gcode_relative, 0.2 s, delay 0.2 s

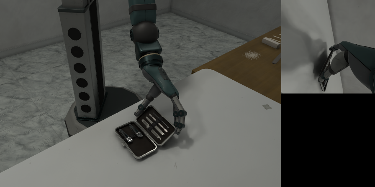R 287 -671 25, -26 -50 -82, 80 -59 11, 96, tips 8 -6 124, 22 114 121, 5 122 117. Camera 275 -1113 451, -5 79 -61, 100 8 3

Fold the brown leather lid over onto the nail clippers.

G91 G1 X1.0 Y-1.8 Z1.9 A1.4 B-1.9 C-2.1 S94.2
